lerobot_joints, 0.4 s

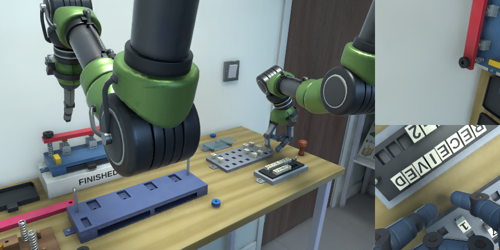R joints 22 7 82 -31 -94 -86, 447 -409 60, 3 15 -99, 47 87 14, 0, tips 0 -8 145, 12 22 146, -12 -22 98. L joints 0 9 113 0 -105 0, 636 221 302, 83 0 -55, -55 0 -83, 126, tips 0 75 145, 12 -74 147, -12 -74 147. Torso joints 842. Base. Camera -135 384 471, 77 -55 -34, -58 -82 2
{"right_j1.pos": 22.0, "right_j2.pos": 6.7, "right_j3.pos": 82.2, "right_j4.pos": -31.5, "right_j5.pos": -94.2, "right_j6.pos": -85.6, "right_grip.pos": 0, "right_thumb_x.pos": 0.0, "right_thumb_y.pos": -7.9, "right_thumb_z.pos": 144.6, "right_index_x.pos": 11.5, "right_index_y.pos": 21.6, "right_index_z.pos": 146.1, "right_middle_x.pos": -11.5, "right_middle_y.pos": -21.6, "right_middle_z.pos": 97.9, "left_j1.pos": 0.0, "left_j2.pos": 8.8, "left_j3.pos": 112.6, "left_j4.pos": -0.2, "left_j5.pos": -104.7, "left_j6.pos": -0.1, "left_grip.pos": 100, "left_thumb_x.pos": 0.0, "left_thumb_y.pos": 75.2, "left_thumb_z.pos": 145.4, "left_index_x.pos": 11.5, "left_index_y.pos": -74.1, "left_index_z.pos": 146.5, "left_middle_x.pos": -11.5, "left_middle_y.pos": -74.1, "left_middle_z.pos": 146.5, "t1.pos": 842.2, "forward.pos": 0.0, "left.pos": 0.0, "turn_left.pos": 0.0}

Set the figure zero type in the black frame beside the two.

{"right_j1.pos": 18.4, "right_j2.pos": 25.7, "right_j3.pos": 54.6, "right_j4.pos": -34.8, "right_j5.pos": -88.1, "right_j6.pos": -78.9, "right_grip.pos": 0, "right_thumb_x.pos": 0.0, "right_thumb_y.pos": -7.4, "right_thumb_z.pos": 144.4, "right_index_x.pos": 11.5, "right_index_y.pos": 21.5, "right_index_z.pos": 146.2, "right_middle_x.pos": -11.5, "right_middle_y.pos": -21.8, "right_middle_z.pos": 98.2, "left_j1.pos": 0.0, "left_j2.pos": 8.6, "left_j3.pos": 112.8, "left_j4.pos": -0.1, "left_j5.pos": -104.8, "left_j6.pos": -0.1, "left_grip.pos": 100, "left_thumb_x.pos": 0.0, "left_thumb_y.pos": 75.2, "left_thumb_z.pos": 145.4, "left_index_x.pos": 11.5, "left_index_y.pos": -74.1, "left_index_z.pos": 146.5, "left_middle_x.pos": -11.5, "left_middle_y.pos": -74.1, "left_middle_z.pos": 146.5, "t1.pos": 842.2, "forward.pos": 0.0, "left.pos": 0.0, "turn_left.pos": 0.0}
